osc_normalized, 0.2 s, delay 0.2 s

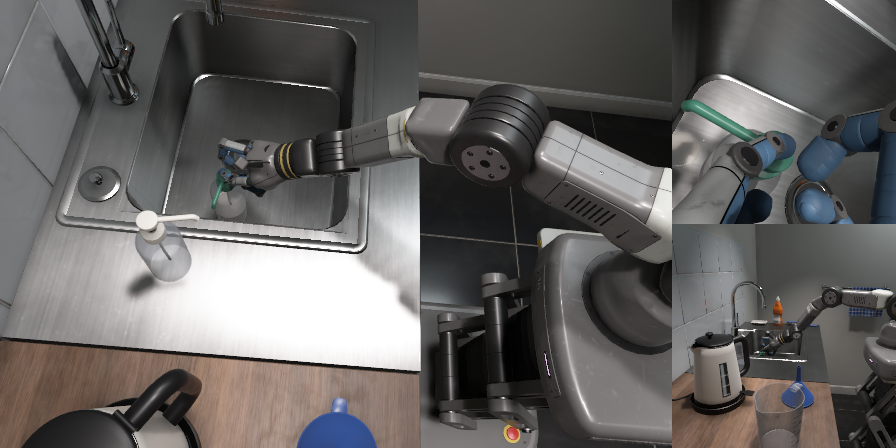R 625 -222 900, 83 -9 -55, -22 -96 -17, 5, tips 0 1 122, 19 0 91, 0 19 91, -19 0 91. Camera 477 227 1681, -6 -43 -90, -99 -6 10

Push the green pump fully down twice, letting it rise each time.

[-0.001, -0.001, 0.130, 0.000, 0.000, 0.000, 0.88, 0.000, 0.000, 0.000, 0.000, 0.000, 0.000, 0.000, 0.000, 0.000, 0.000, 0.000, 0.000]
